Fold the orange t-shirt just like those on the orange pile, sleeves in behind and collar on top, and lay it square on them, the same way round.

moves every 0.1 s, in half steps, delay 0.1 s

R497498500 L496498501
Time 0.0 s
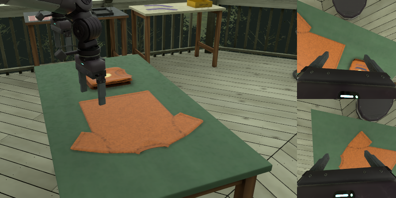C526 R458605475500600500440500580110e403515427 L410598581500600500440500580110e339517602

B502499499
B508497495
B515493491
L503502500 B523489487
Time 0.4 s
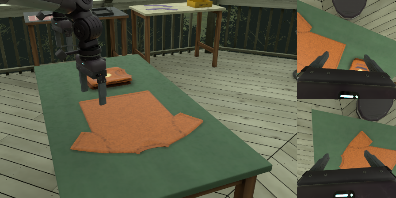C526 R459605474500600500441500581110e405515427 L413598581500600500441500581110e341517603

R503502500 B530486483
B535484479
B540481476
B543479474
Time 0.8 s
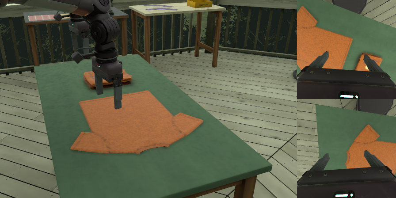C526 R473605468500600500445500584110e414515425 L433599578500600500445500584110e360518603

B545478472
B547478471
B547478472
B546478473
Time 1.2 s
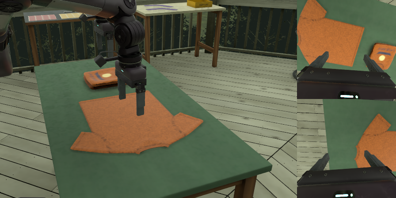C526 R491605458500600500453500588110e428515420 L461598570500600500453500588110e390517602

B543479474
B539481476
B535484479
B530487482
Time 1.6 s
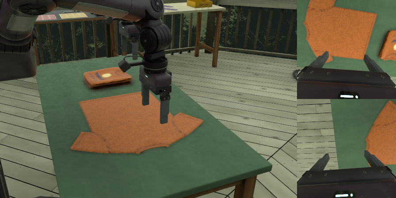C526 R508605448500600500460500592110e442515414 L486598562500600500460500592110e418517600

B523489486
B516492490
B508496495
hold
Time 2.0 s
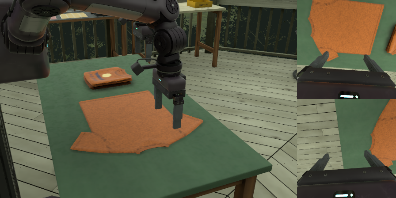C526 R515605442500600500463500593110e449515410 L498598557499600500464500593110e434517597

hold
hold
hold
hold
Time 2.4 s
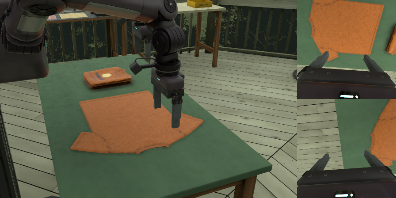C526 R514605442500600500463500593110e449515410 L497598557500600500464500593110e434517597

hold
hold
hold
hold
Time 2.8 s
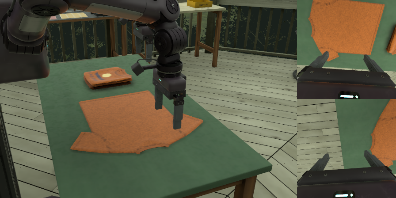C526 R515605442500600500463500593110e450515410 L498598557500600500464500593110e435517597

hold
R498494501 L498494501
R498482501e507482505 L497482500e505486493
R497466500e505466503 L496468501e505470496
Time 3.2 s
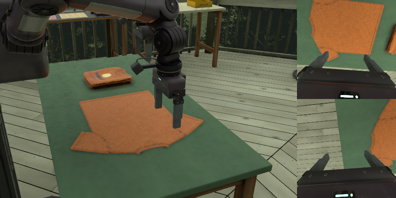C526 R515603442500600500463500593110e450514411 L498596557500600500463500593110e434516596

R494462500e505462503 L496464501e505464496
R493470501e507470505 L496472501e505474493
L496486501
R498496501
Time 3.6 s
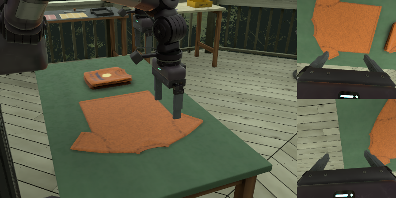C526 R515597442500600500463500593110e449508410 L497591557500600500464500593110e435510597

hold
hold
hold
hold
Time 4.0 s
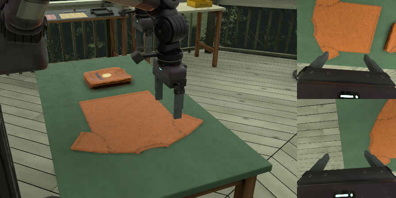C526 R515598442500600500463500593110e450508410 L498591557500600500464500593110e435510597

R494500500
R492504496
R487508490
R483514486501502502500
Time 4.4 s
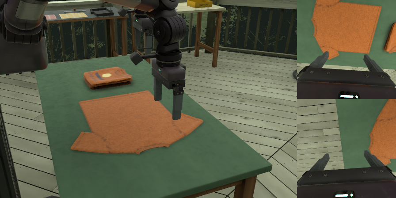C526 R514598441500600500463500593110e449508410 L497591557500600500464500593110e434510597

R476520484504502502500
R470526483504502502500
R466534487503500503500
R459542492504498505500
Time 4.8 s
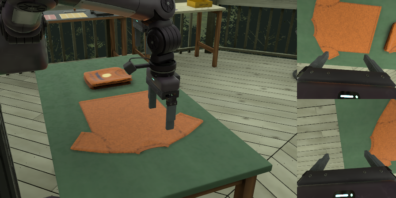C526 R509604438498600503465497593110e446512405 L497591557500600500464500593110e435510597

R454548502507496505500e489544475
R452552512510494505500e491556474
R447558524510490505500e493560477
R443560538511486507500e496562480
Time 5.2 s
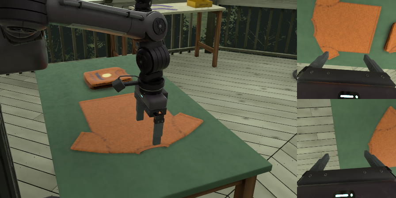C526 R500615439494599508461490592110e442521400 L497591557500600500464500593110e435510597

R443560553511482507500e507572486
R443558569512478505500e509576489
R441552582512472505500e520576499
R440544593513468502500e529574507
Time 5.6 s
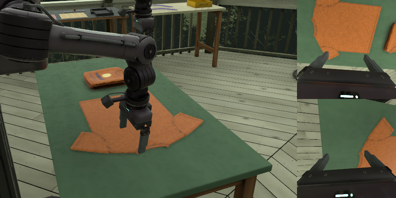C526 R488629451487598516448480583110e442535396 L497591557500600500463500593110e434510597

R439538598511464501500e532574510
R440530600513460500500e540568519
R441520597512456498500e547554528
R441512592508452494500e552544534
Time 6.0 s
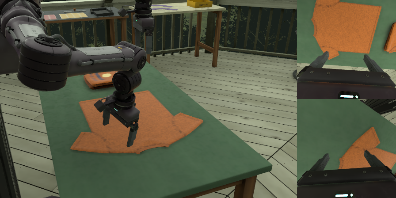C526 R475637473481596520427473563110e449550399 L497591557500600500464500593110e435510597

R441506582506450492500e555536540
R443502572505452490500e555524543
R448500559504452489500e554514546
R452498546500452487500e555508550
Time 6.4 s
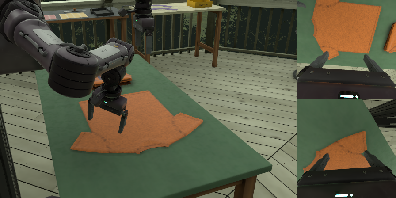C526 R463639490481597517408476530110e460557407 L497591557500600500464500593110e435510597

R458496530498454486500e550496547
R464496520498456486500e543490545
R471496512496458485500e542488543
R477496504496462485500e536480543
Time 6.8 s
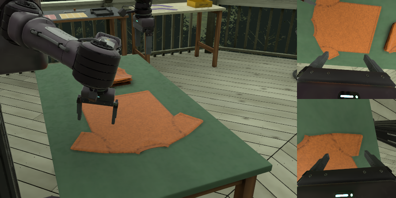C526 R455638496487599510401487496110e471557417 L497591557500600500464500593110e435510596

R483496499494466487500e534474540
R488498495494472487500e527478535
R491498492494476490500e522480529
R495496491495480491500e515480521
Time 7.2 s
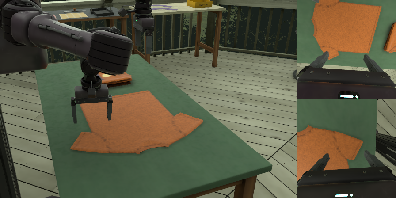C526 R452638495495600503404496472110e478553426 L497591557500600500464500593110e435510596

R496496493496486493500e510486518
R496498495496490495500e510490512
hold
R498498501499498498500
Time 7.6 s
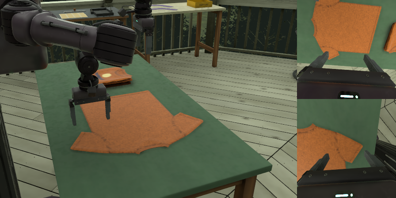C526 R452638494500600500407500462110e481549430 L497591557500600500464500593110e435510596

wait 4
R496498501
hold
R496498501
hold
hold
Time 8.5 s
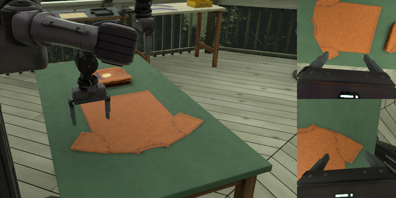C526 R451637494500600500408500462110e482549431 L497591557500600500464500593110e435510596

hold
L494500502500502500500
L490502503500504500497e496494498
L484506506500508500500e493490504
L478508508500510500494e491492511
L475512511500514500500e490496516
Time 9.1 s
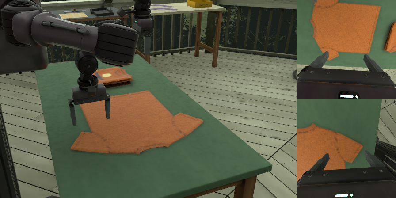C526 R451637494500600500408500462110e482549431 L496592558499600500467500594110e433508597

L469516513500516500490
L465520514500520500500
L460522515499522498496
L456524516500524500500
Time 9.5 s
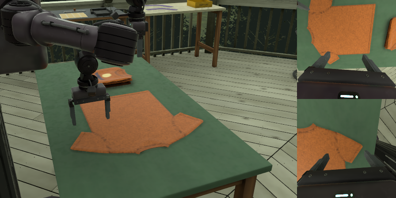C526 R451637494500600500408500462110e482549431 L490595560500600500479499598100e431508602

L453526519500528500495
L451530520500530500500
L447532521500530500494
L444536521500532500500e476504531
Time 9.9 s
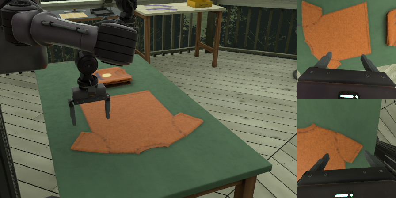C526 R451637494500600500408500462110e481549431 L480602564500600500499500600091e426509610

L443540522500532500494
R496500501 L443540522498534501500
R493504501500500500493e505490503 L443544522498534501494
R490508501e506488510 L441548523500534500500
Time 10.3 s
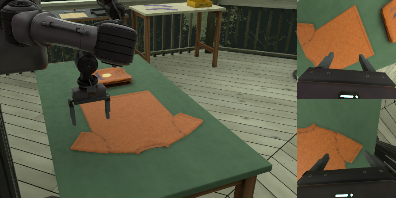C526 R451638494500600500408500462110e482549431 L468610568500600500525500597079e421511618

R488512502500500500486e508494509 L440550522500534500494
R484516500e506506508 L440554522500536500500
R483518499500500500491e505512506 L443556522500536500494
R480520498e505516512 L443556522500534500500
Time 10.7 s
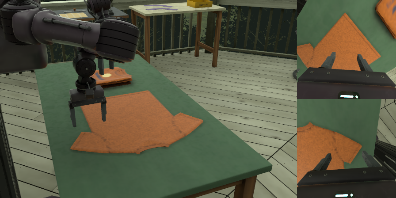C526 R449640494500600500408500462096e483548434 L456622573500600500550500587067e417514624

R479522500500500500491 L444556521500532500495e483548535
R479524500 L444556521500532500500e478570542
R479524500502500499490 L447556521500530500495e472572542
R476526499 L450554519500528500500e468568537
